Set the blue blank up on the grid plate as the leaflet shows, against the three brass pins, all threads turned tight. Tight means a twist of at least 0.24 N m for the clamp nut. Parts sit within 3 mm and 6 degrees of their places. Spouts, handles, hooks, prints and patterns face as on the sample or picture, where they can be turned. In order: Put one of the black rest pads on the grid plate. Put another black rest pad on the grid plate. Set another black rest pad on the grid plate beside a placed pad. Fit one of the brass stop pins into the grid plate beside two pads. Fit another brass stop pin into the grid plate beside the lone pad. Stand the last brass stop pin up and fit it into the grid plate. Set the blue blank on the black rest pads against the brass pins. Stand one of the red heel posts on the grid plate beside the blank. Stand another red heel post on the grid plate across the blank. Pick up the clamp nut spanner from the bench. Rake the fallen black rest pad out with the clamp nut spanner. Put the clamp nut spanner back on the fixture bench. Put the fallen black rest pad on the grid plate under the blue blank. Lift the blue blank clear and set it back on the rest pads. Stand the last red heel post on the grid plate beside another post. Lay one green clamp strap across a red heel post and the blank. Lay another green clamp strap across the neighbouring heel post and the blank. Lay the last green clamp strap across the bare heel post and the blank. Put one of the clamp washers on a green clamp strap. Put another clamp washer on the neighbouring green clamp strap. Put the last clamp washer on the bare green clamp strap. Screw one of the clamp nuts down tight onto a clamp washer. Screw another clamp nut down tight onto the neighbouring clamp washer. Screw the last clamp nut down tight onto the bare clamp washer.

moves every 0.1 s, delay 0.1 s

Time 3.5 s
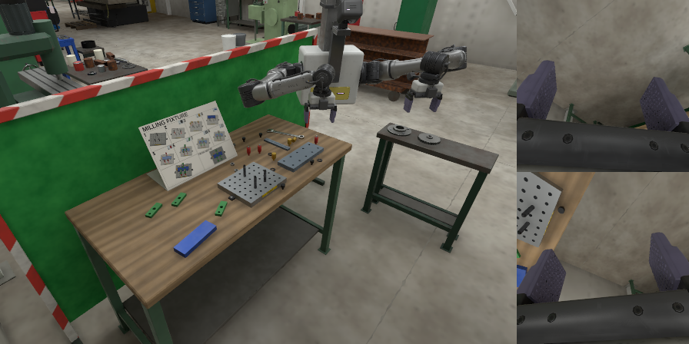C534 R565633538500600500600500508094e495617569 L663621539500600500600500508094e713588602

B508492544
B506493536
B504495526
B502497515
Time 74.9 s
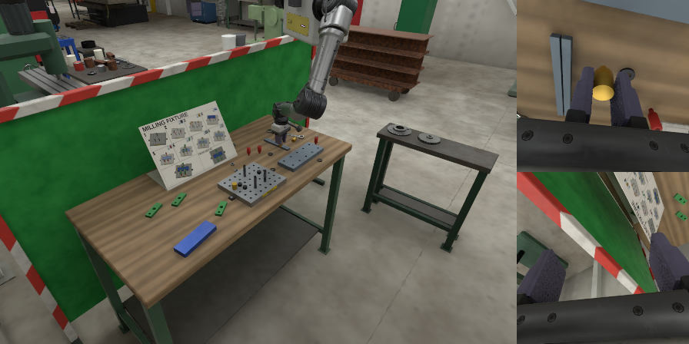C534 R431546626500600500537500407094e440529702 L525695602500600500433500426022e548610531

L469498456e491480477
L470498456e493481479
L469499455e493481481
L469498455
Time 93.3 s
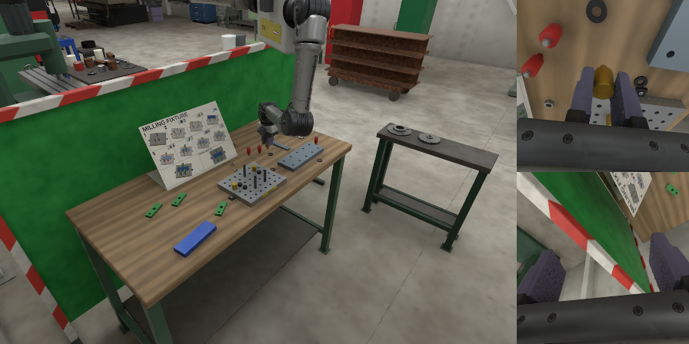C534 R394546586500600500537500407094e403529661 L505689587500600500574500433022e530623512

B554526500
B548524501
B541520501
B534516500
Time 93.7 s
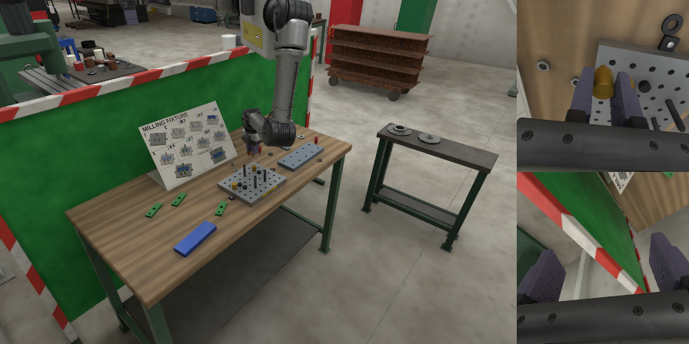C534 R378546568500600500537500407094e387529644 L489689569500600500574500433022e514623494

L500500502 B524512500
B515507500
hold
hold
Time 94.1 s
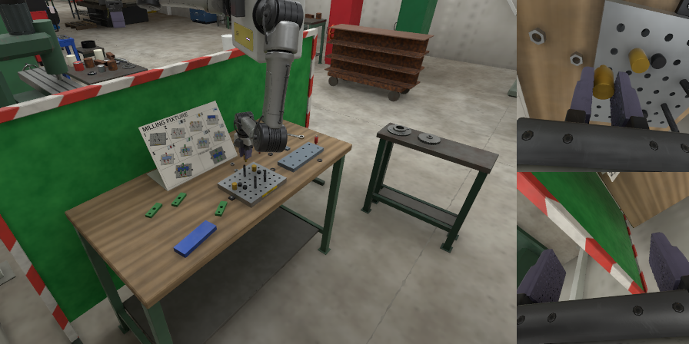C534 R372546562500600500537500407094e382529638 L483689563500600500574500433022e508624488

hold
hold
hold
hold
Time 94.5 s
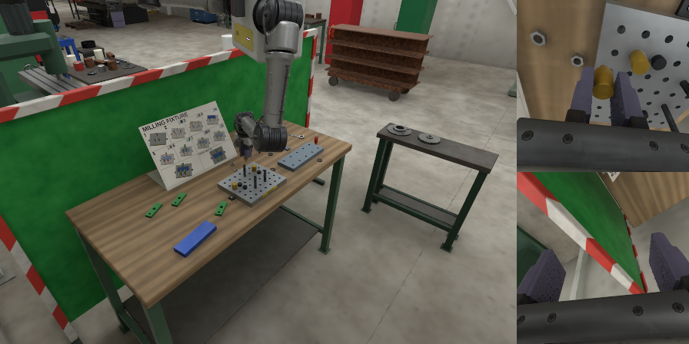C534 R373546562500600500537500407094e382529638 L484689564500600500574500433022e508624488

L500499500
L499493499
L498487495
L494485484500496500500
L489485471500492500500
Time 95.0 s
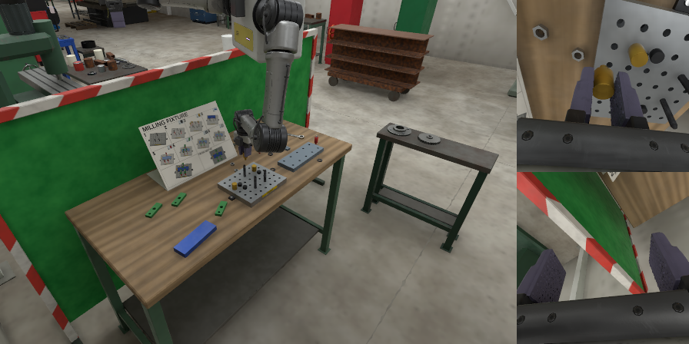C534 R373546562500600500537500407094e382529638 L483684561500600500576500435022e509622485

L484487458500490500500e503486466
L482491452500488500500e503483463
L482501453500487500500
L484513460500488500500
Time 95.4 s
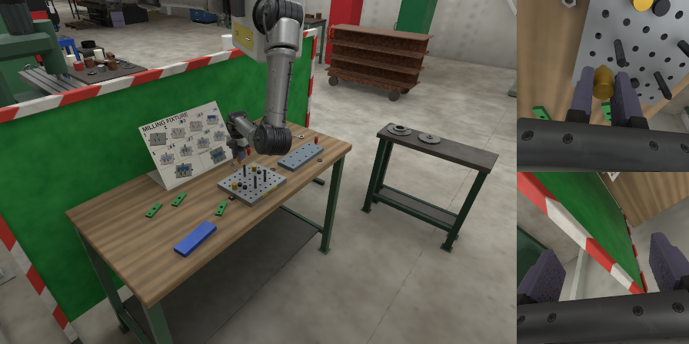C534 R373546562500600500537500407094e382529638 L475681542500600500586500449022e511616471

L488526471
L493533482500498501500
L498529492e498502504
L500519498
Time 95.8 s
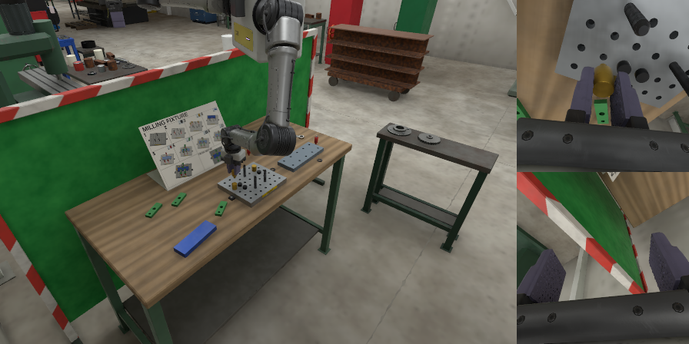C534 R373546562500600500537500407094e382529638 L472693533500600500589500454022e512615469

L499509500
hold
hold
hold
hold
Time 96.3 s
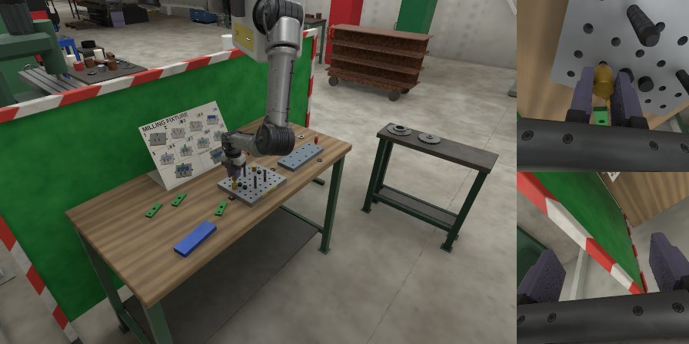C534 R373546562500600500537500407094e382529638 L472696533499600500589501454022e512616470

L500498500499500499500
L500497500
hold
L500499500
hold
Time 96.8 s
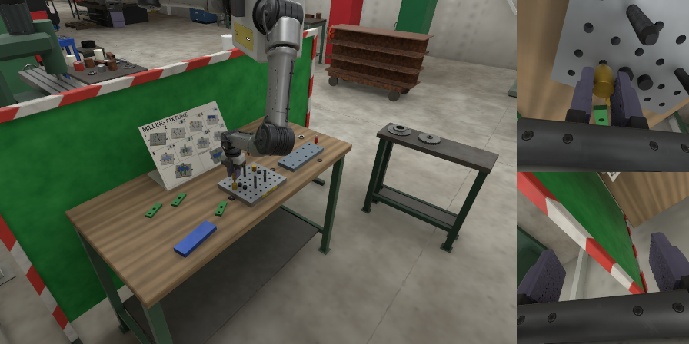C534 R373546562500600500537500407094e382529638 L472695533500600499589499454022e511616470

hold
L500501500
L500502500
L500503500500500501500
L500504500
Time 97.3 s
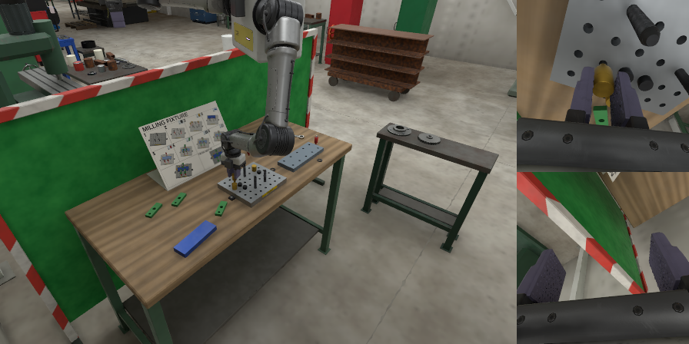C534 R373546562500600500537500407094e382529638 L472696533500600499589500454022e512616470

L500505500
L500505501
L500504500
L500504500
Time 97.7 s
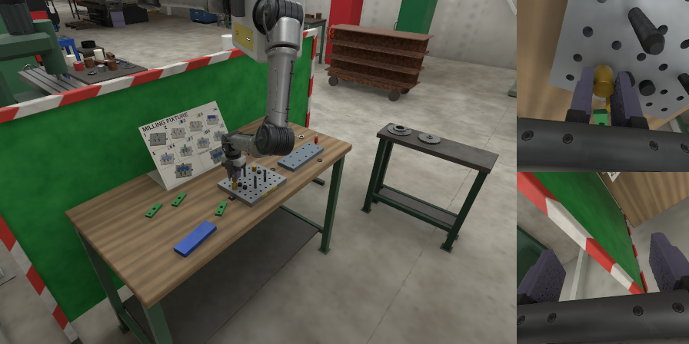C534 R373546562500600500537500407094e382529638 L472698533499600499589500454022e512616471

L499505500
L500505500
L500504500500500500510
L500502500500500500508
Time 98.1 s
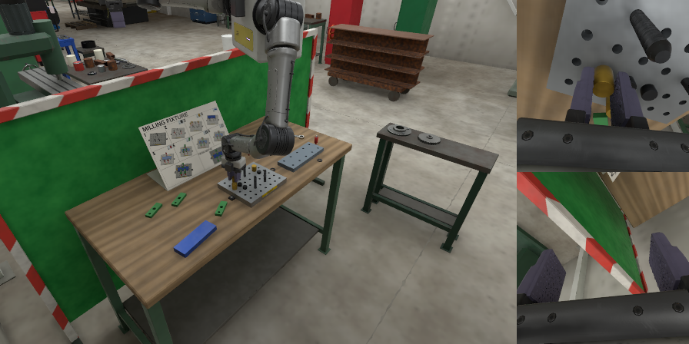C534 R373546562500600500537500407094e382529638 L472700533499600499589500454022e512617472

hold
hold
hold
hold
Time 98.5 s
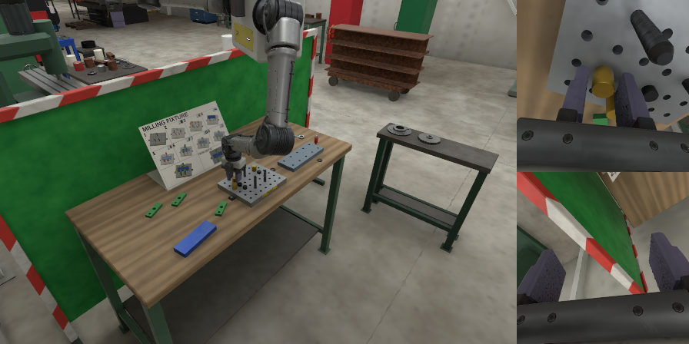C534 R373546562500600500537500407094e382529638 L472700533499600499589500454030e512617472

hold
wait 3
L500494500
L499488498500500500540
L495484489500500500540
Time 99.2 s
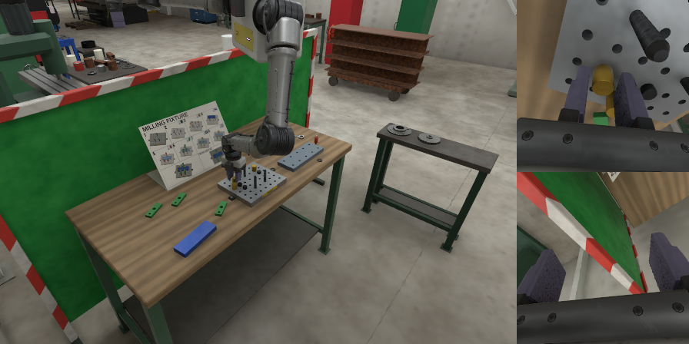C534 R373546562500600500537500407094e382529638 L472698533499600499589500454030e512616471

L491483479500500500540e496488480
L486489467500501500540
L483497457500502500538
L481502452500502500500
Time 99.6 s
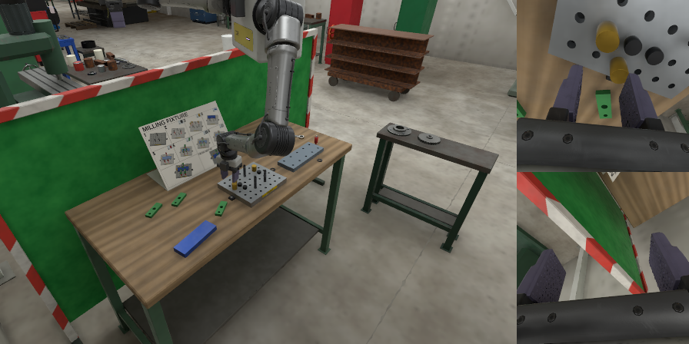C534 R373546562500600500537500407094e382529638 L466693519499600499588500453052e511610461

L480503451500502500500
L479504452500502500500e492483480
L480504452500502500500
L479503451500502500500
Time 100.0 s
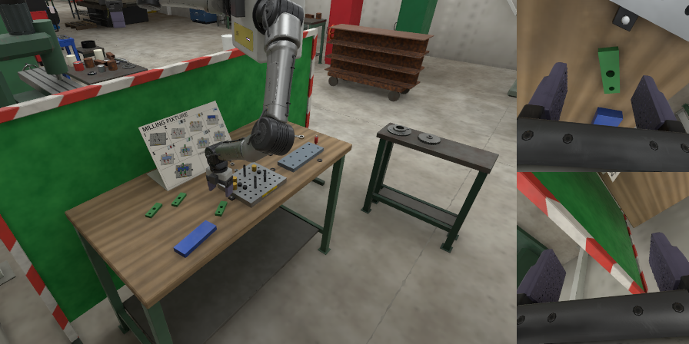C534 R373546562500600500537500407094e382529638 L457695498499600499587500450072e508603453

L480503451500502499500
L480504452500502500500
L480504452500502500500
L480504451500502500500
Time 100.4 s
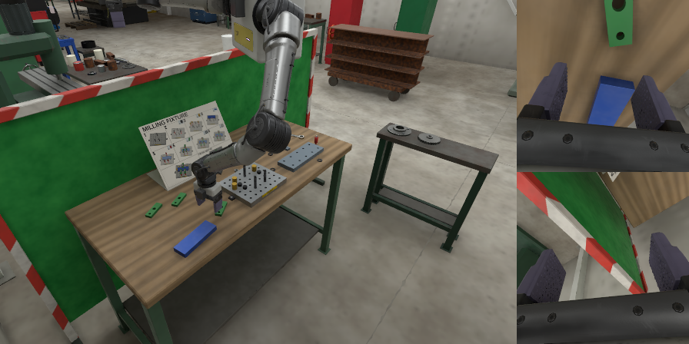C534 R373546562500600500537500407094e382529638 L449696477500600500585500447072e505598448

L479503451500502500500e485490495
L480503452500502500500
L480504454500502500500
L483505460500502500500
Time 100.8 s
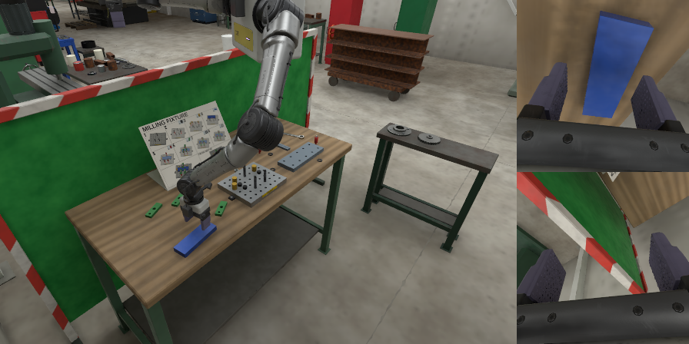C534 R373546562500600500537500407094e382529638 L440698456500600500583500445072e498595448

L487505468
L492506481
L497508492
L500507498
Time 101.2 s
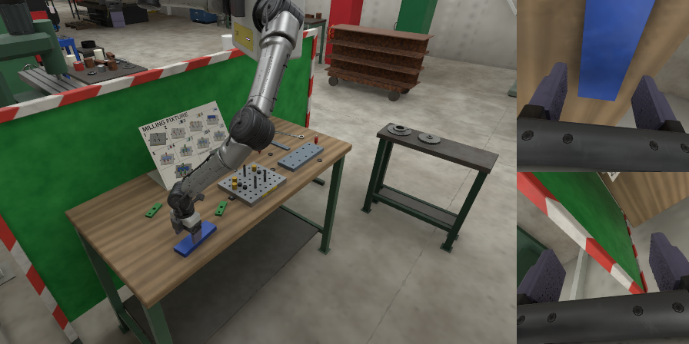C534 R373546562500600500537500407094e382529638 L436701447500600500583500444072e494596450

hold
hold
hold
L500500501500501500500
hold
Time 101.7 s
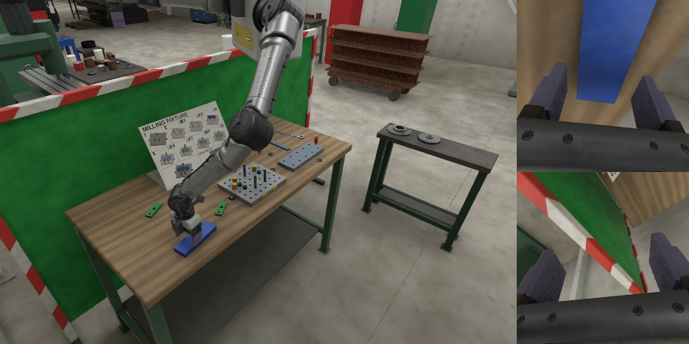C534 R373546562500600500537500407094e382529638 L436701447500600500583500444072e493597451

L500502500
L500506500
L500511501
L501516502500501500500
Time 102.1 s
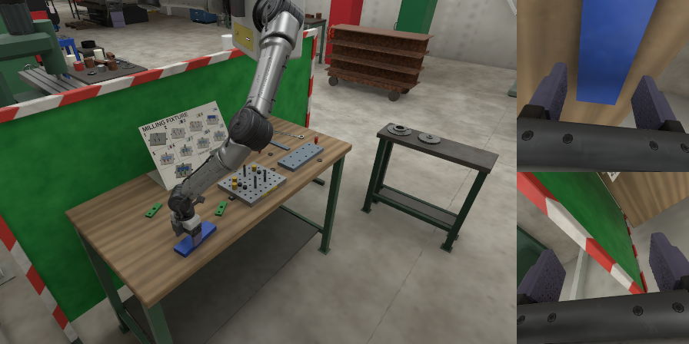C534 R373546562500600500537500407094e382529638 L436703447500600500582500443072e492599453

L501516501
L500512500
L499507499
L500503500
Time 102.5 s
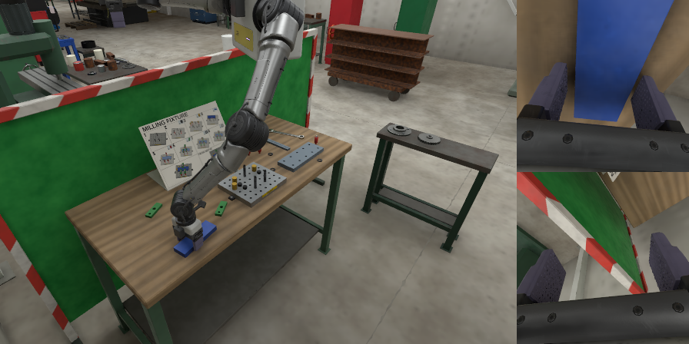C534 R373546562500600500537500407094e382529638 L436709447500600500582500442072e489602458

hold
hold
L500500500500500500460
L500500500500500500460
L500500500500500500460
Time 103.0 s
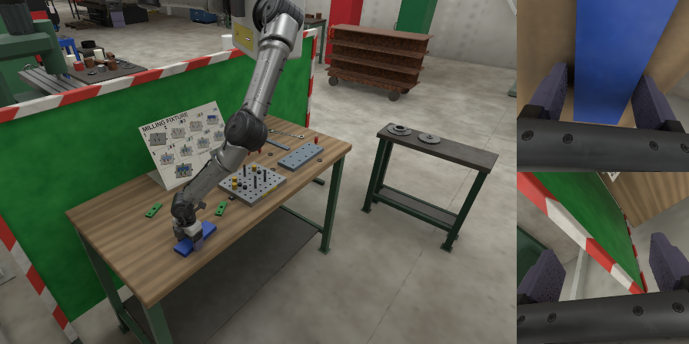C534 R373546562500600500537500407094e382529638 L436709447500600500582500443072e490602458

hold
L500500500500500500460
L500500500500500500460
L499500500500500500490
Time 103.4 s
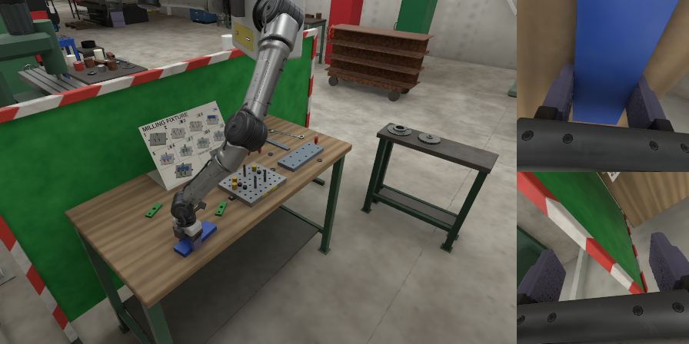C534 R373546562500600500537500407094e382529638 L436709447500600500582500443056e490602458

L499500500500500500490
L500500500500500500490
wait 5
L500494500
L500486502
L504474507
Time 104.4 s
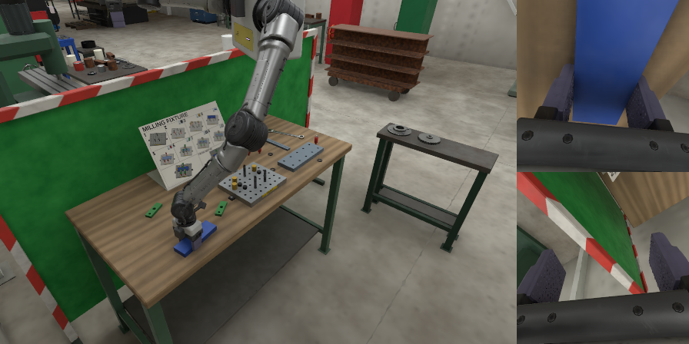C534 R373546562500600500537500407094e382529638 L437708448500600500582500443056e491601455

L510465516e522477469
R500500500 L518468529500502500500
L523475540
L527483547501502499500
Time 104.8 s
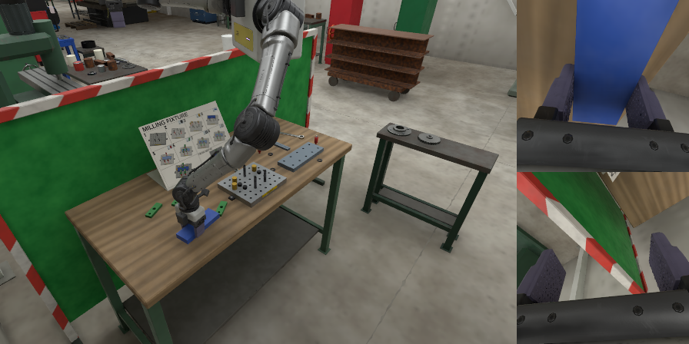C534 R373546562500600500537500407094e382529638 L442696457499600499581500441056e502593445

L527486546501502499500
L526487546501502499500
L527487547501502500500
L527488547501502500500e510504502
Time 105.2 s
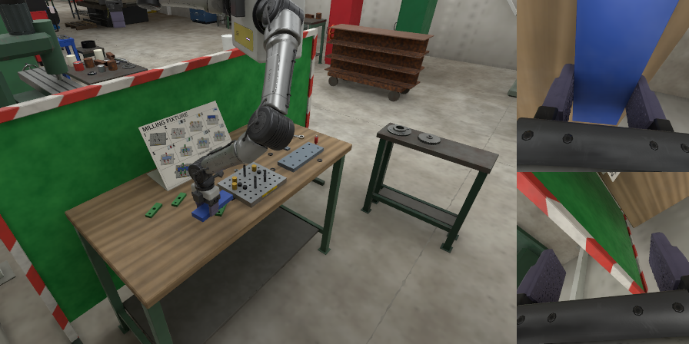C534 R373546562500600500537500407094e382529638 L453690477500600499579500439056e510593444

L527488546500502499500e507506504
L526488546500503499500e507509507
L527488547e508511509
L528488547501502500500e507513511
